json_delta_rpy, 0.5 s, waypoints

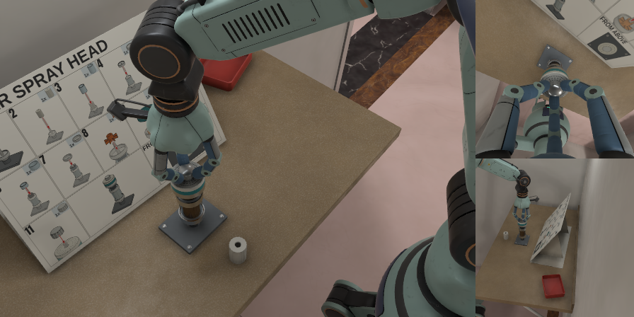R 396 107 169, 0 -1 -100, -21 -98 1, 19, tips 0 -17 146, 15 10 147, -16 8 146. Base. Camera 105 475 790, 29 -54 -79, -88 -48 0

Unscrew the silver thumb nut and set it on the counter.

{"arm": {"position": {"x": -0.6, "y": 0.9, "z": 0.2}, "rotation": {"roll": 0.4, "pitch": 0.2, "yaw": 68.0}, "grip": 0.03, "thumb": {"thumb_x": 0.0, "thumb_y": 10.7, "thumb_z": -4.8}, "index": {"index_x": -14.0, "index_y": -11.9, "index_z": -9.0}, "middle": {"middle_x": 13.9, "middle_y": -5.2, "middle_z": -7.0}}, "base": {"forward": 0.1, "left": 0.0, "turn_left": 0.0}}
